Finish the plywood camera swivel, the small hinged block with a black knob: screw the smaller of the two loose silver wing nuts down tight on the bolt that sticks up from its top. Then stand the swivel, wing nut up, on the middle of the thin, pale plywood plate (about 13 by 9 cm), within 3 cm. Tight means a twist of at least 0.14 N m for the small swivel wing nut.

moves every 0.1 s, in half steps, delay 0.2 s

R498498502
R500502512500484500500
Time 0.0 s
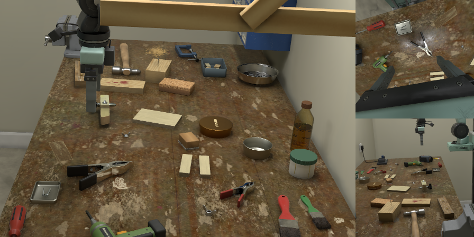C525 R460628554500600500496500600110e399512536

R505506530500458500460
R509514554500424500460
R514520576500396500460
R517526594500384500460
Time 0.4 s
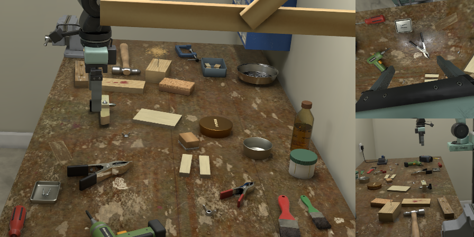C525 R461629558500600500476500597110e400513537

R519532608500378500460
R519538612500378500460
R519542612502378500489
R519546610502376500500
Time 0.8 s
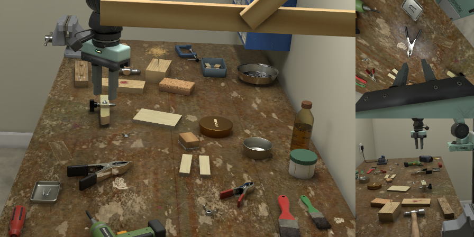C525 R464635577499600499412500548025e413516542

R519548608502376498500
R519554606500376498500
R519560600500380500500
R517570594500378500500
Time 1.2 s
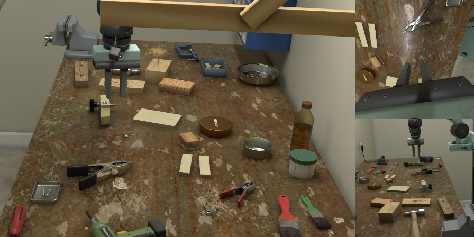C525 R468643597500600500404500473024e431524550

R516580588502378500500
R512582570502382500500
R509580548502390498500
R505566528502406498500
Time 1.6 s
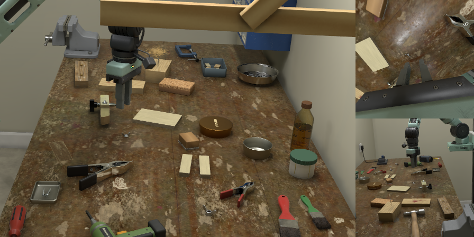C525 R472658617499600499459499409024e449540560

R500550514502428500500
R500532506500454500500
R498518502
R498508500
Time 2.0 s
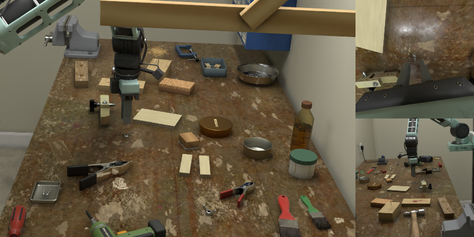C525 R473673624499600500529500404024e459555564

hold
hold
hold
hold
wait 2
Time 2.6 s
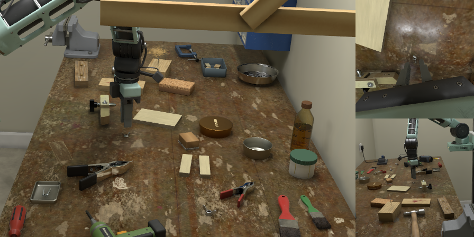C525 R473675624500600500533500406024e461557564

hold
hold
R496496500
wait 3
R498512500500496500500
R500526500500494500500
R500532500500494500500
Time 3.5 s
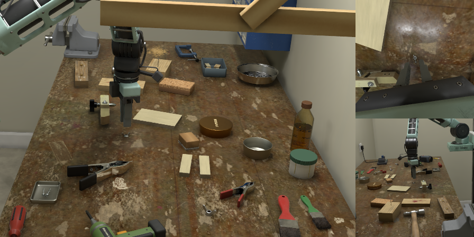C525 R473674624500600500533500406024e460557564

R500528500
R500520500
R500512500
hold
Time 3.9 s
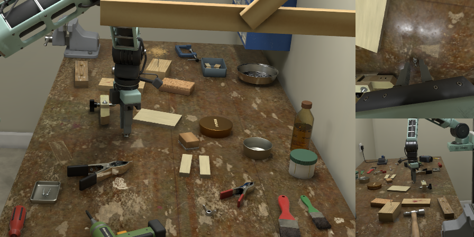C525 R473680624499600500536500407024e462560566

hold
R498498500
R498498500500498500476
hold
hold
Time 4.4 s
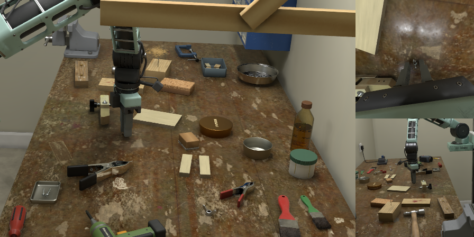C525 R474682624500600500536500407024e462562567

hold
hold
hold
hold
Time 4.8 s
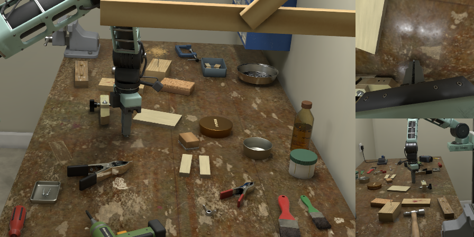C525 R474682624500600500537500407002e463562566

hold
R496482502500488498500
R494462504500474498500
R490438512500458500500
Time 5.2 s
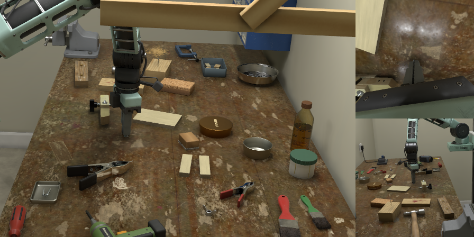C525 R474682624500600500537500407002e463562566

R483426524500448502500
R471418545500442500500
R460424561500440500500
R448440577500440500500
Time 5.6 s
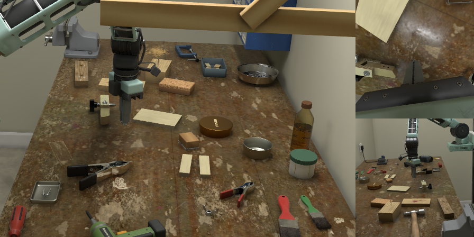C525 R472671627500600500560500420002e461557563

R444462584500442500500
R446484582500444500500
R456500567500450500500
R465512549500460500500
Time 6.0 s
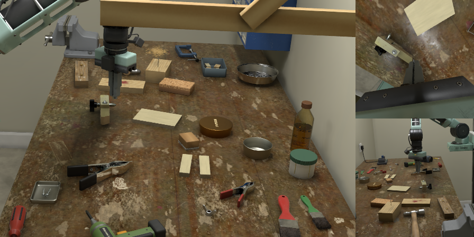C525 R463659641500600500588500452002e458556569

R477516535502470500500
R489514518502484500500
R492510508
hold
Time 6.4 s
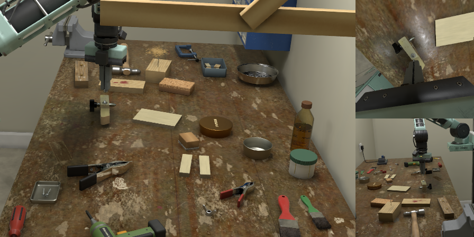C525 R456660652500600500598500480002e457562577

hold
hold
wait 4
R500508498
R502518496
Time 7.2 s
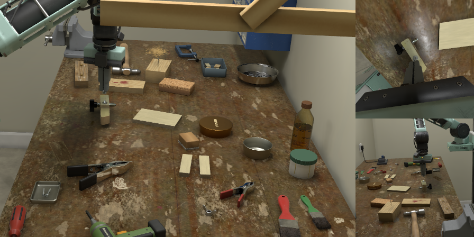C525 R455662654500600500598500482002e458563578

R502524498
R500522500
R498520500
R498516500
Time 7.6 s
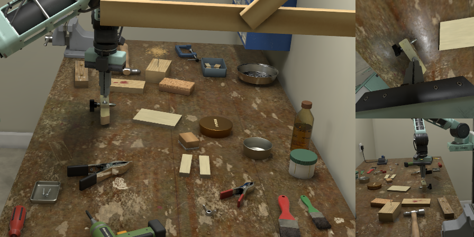C525 R456665653500600500598500482002e458565578

hold
hold
hold
R498506498500522500500
R498508498500546500500
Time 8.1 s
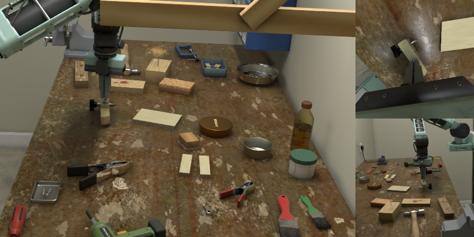C525 R455668653500600500598500482002e458566579

R498508498500572500500e488490510
R498508498500592500500e482486512
R498508498500612500500e476482517
R498508498498622498500e471480523
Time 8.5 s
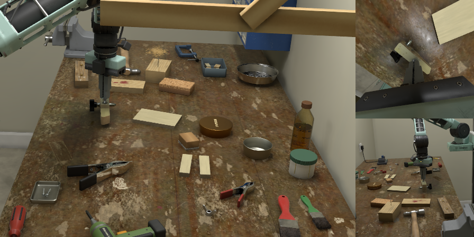C525 R455668653499600500586501448002e457565580

R498508500498626500500e469480525
R498508500500628500500
R498508500500626500500
R498508500498626500500
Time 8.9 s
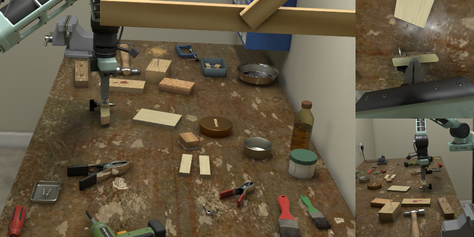C525 R455668654500600500529500404002e451560584

R498508500498626500500
R498508500500628500500
R500508502500628500500
R500508502500628500500
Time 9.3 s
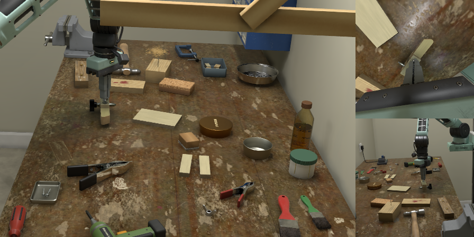C525 R455668654500600500436500424002e444556588

R500508500500628500500
R500508500500628500500
R502508500500628500500
R502508500500626500500
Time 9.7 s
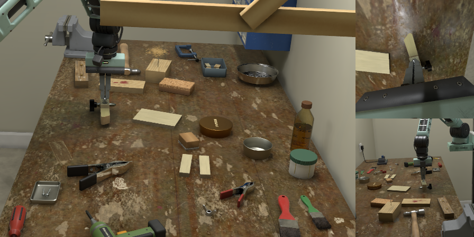C525 R456668654500600500400500503002e436553593

R502508500500628500500
R502508498500628500500
R500508498500626498500
R500508498500628498500
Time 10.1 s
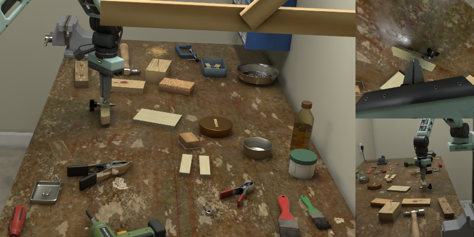C525 R456668654499600500439500579002e429551598

R500508498500626498500
R500508498500628500500
R500508496500628500500
R500508496500630500500
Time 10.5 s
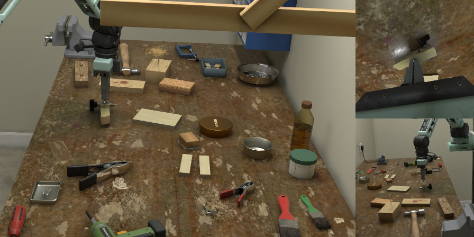C525 R456668654500600500522500598002e420551602

R498508496500628500500
R498508496498626500500
R498508498498626500500
R498508498498626500500
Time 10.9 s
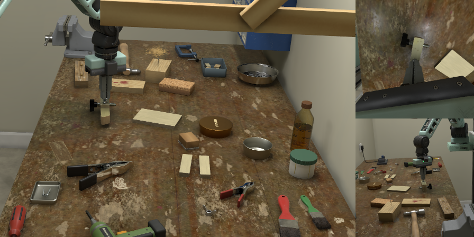C525 R456668653500600501585500553002e412552607

R498506498500628498500
R498502498500620498500
R498502498500578500500
hold
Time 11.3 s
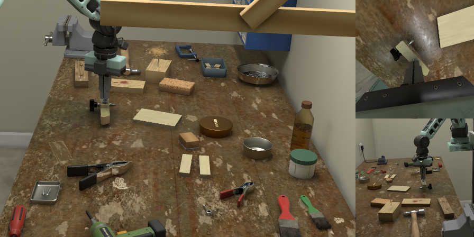C525 R455668653500600500591500458002e404556611

R498502498500508500500
hold
hold
R498502498500500500534
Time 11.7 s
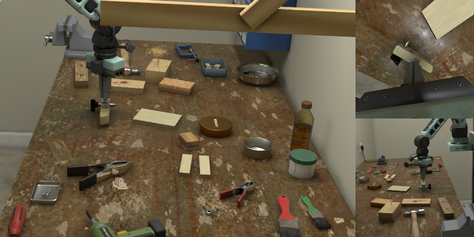C525 R456668653500600500578500438002e401557613

hold
hold
hold
hold
R498498500
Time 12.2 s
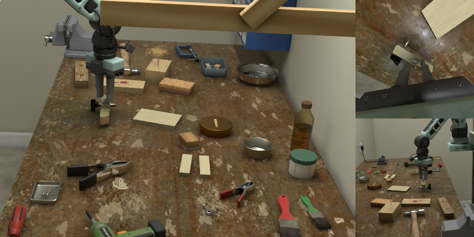C525 R455669653500600500578500437036e401557613

R498498500500472500500
R500496502500426500500
R502494502500390500500
R500496502500374500500
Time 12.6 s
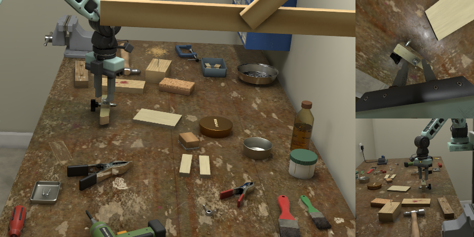C525 R455669653500600500586500448036e402557613

R498498500500372500500
R498498500500374500500
R500498500500376500500
R500498500500374500500
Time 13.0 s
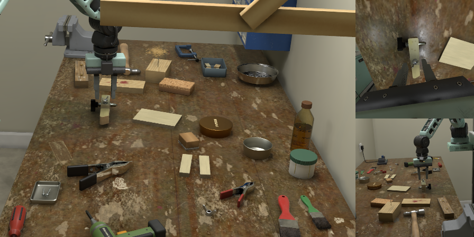C525 R456668654500600500597500522036e409553609

R498500500500374500500
R498500500500374500500
R498498498500374500500
R498498498500374500500
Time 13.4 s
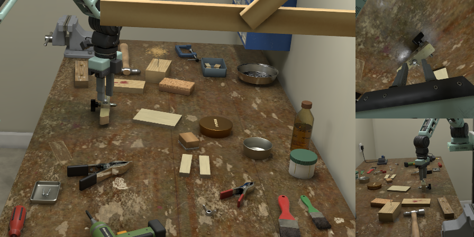C525 R456668654500600500544500590036e417551604

R498498500500374500500
R498500500500374500500
R500498500500374500500
R498498498500376500500
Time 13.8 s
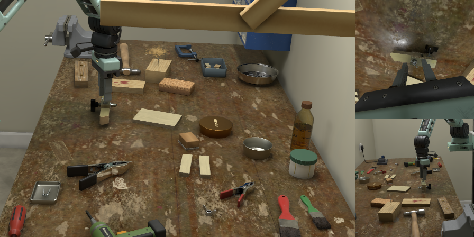C525 R456668654500600500447500585036e425551599

R498498500500374500500
R498500498500374500500
R500500500500372500500
R498500500500372500500
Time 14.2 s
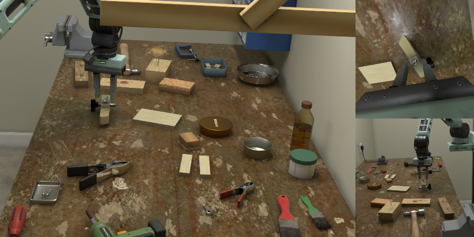C525 R456668654500600500401500512036e433552594

R498500500500372500500
R498498498500374500500
R498500498500374500500
R498498500500374500500
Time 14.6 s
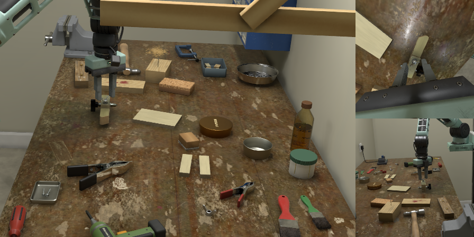C525 R456668654500600500429500430036e442554590

R498500500500374500500
R500498500500374500500
R498500500500374500500
R498498500500374500500
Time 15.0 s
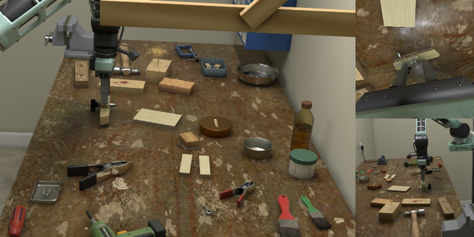C525 R456668654500600500510500401036e449559585

R498498500500402500464
R498498500502448500500
hold
R498500498500498500500
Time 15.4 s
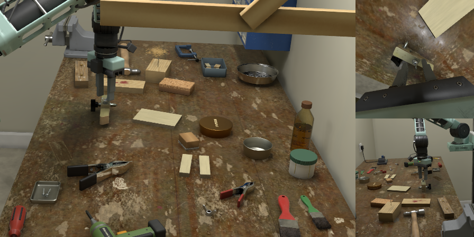C525 R456668654500600500574500432036e455564582

hold
hold
R498502500500528500500
R498506500500576500500
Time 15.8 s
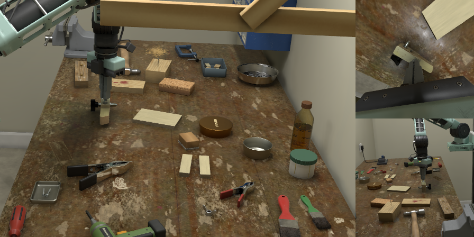C525 R456668654500600500578500438002e456564581

R498510500500612500500
R496510500500624500500
R496510500500628500500
R496510500498628500500
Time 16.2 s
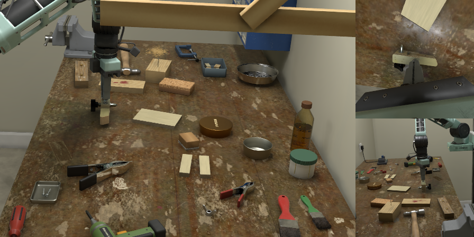C525 R456668654500600500534500406002e453561583

R496510500498630500500
R496510500500630500500
R496510500500626500500
R496510500500628500500
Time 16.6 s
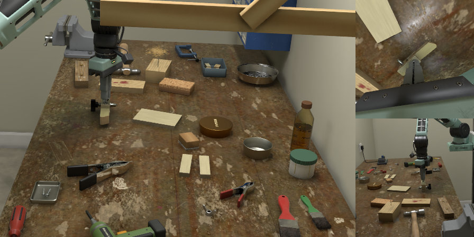C525 R456668653500600500447500415002e445556588

R496510500500628500500
R496510500500628500500
R496510502500628500500
R496510502500630500500
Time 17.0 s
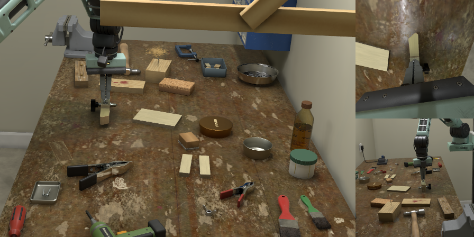C525 R456668653500600500401500487002e437553592

R498510502500630500500
R498510500500628502500
R498510500500626500500
R498510500500628500500
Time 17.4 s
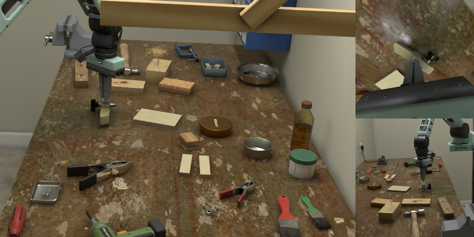C525 R456668653500600500428500570002e429551597

R498510500500630500500
R498510500500630500500
R498510500500630500500
R498510500500628500500
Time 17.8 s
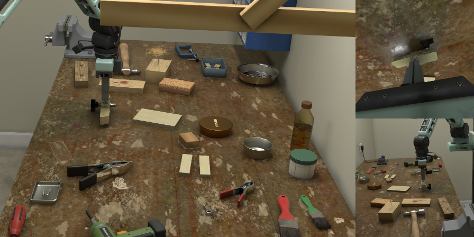C525 R456668654500600500510500599002e421551602

R498510500500628500500
R498510500500628500500
R498510500500628500500
R498510500500628500500
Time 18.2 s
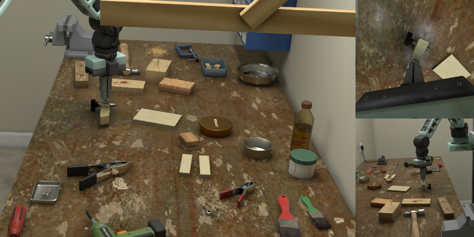C525 R456668654500600500577500563002e413553607

R498508500500630500500
R498504500500628500500
R496504500500602498500
R496502500500554498500
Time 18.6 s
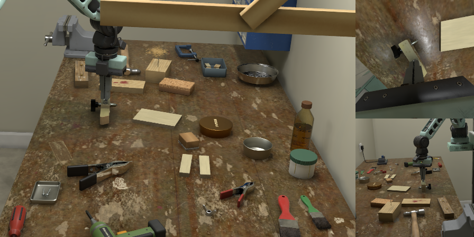C525 R456668654499600500595501468002e405556611

hold
hold
R498502500500502500534
hold
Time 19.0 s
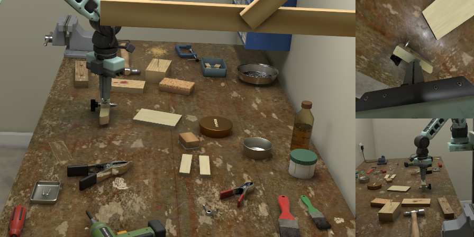C525 R456668654500600500578500438002e401558613

hold
hold
hold
hold
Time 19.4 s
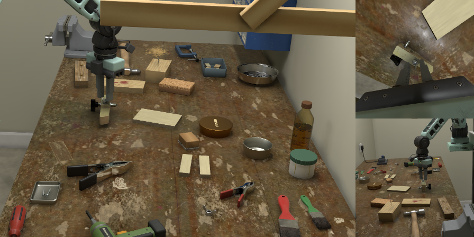C525 R456669654500600500578500437036e401558613

R500500498500492500500
R500498498500450500500
R500494498500404500500
R498494500500380500500
R498498500500374500500
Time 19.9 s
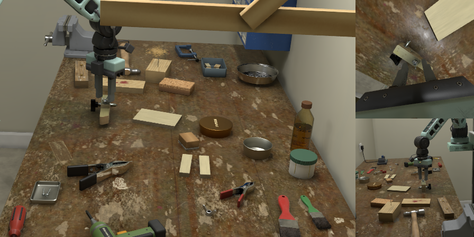C525 R456669654500600500586500448036e402557613

R498498500500372500500
R500498500500372500500
R498498500500372500500
R500498500500372500500
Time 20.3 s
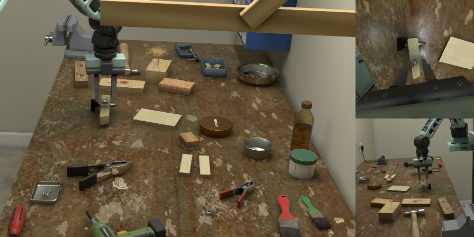C525 R456668654500600500598500521036e410553608

R498500498500376500500
R498500498500374500500
R498498500500374500500
R500498500500372500500
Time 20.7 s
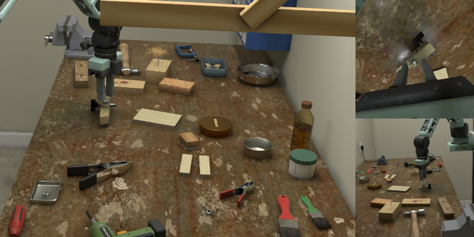C525 R456668654500600500544500590036e418551604

R498498500500376500500
R498500498500376500500
R498500498500374500500
R500500500500374500500
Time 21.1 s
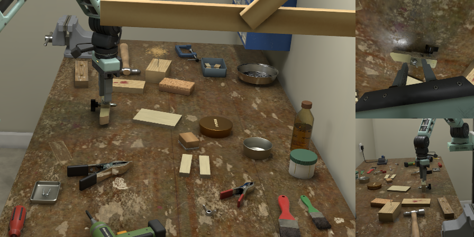C525 R456668654500600500457500590036e426551599

R498498500500372500500
R498498500500374500500
R498500498500374500500
R500500500500374500500
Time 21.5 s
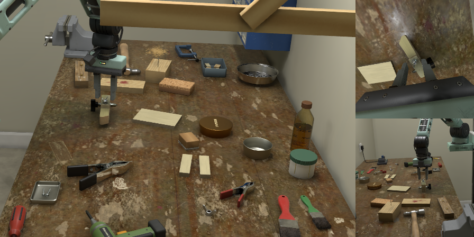C525 R456668654500600500401500511036e435552594

R498498498500374500500
R498498500500374500500
R498498500500374500500
R498500500500376500500
